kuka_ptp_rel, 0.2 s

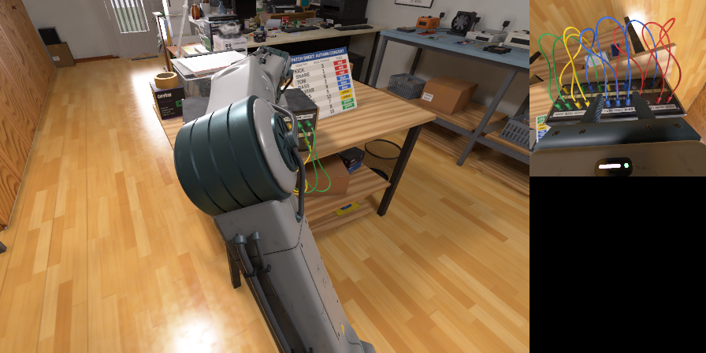R joints -48 28 -66 87 39 57 -29, 653 26 956, 46 4 -89, -8 100 0, 52. Torso joints 293. Base. Head -11 39. Camera 8 134 1315, 76 -15 -63, -19 -98 0

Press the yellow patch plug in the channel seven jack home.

PTP_REL {A1 10.26, A2 6.65, A3 5.35, A4 -8.93, A5 3.46, A6 4.80, A7 -1.17}
GRIP(29.4)
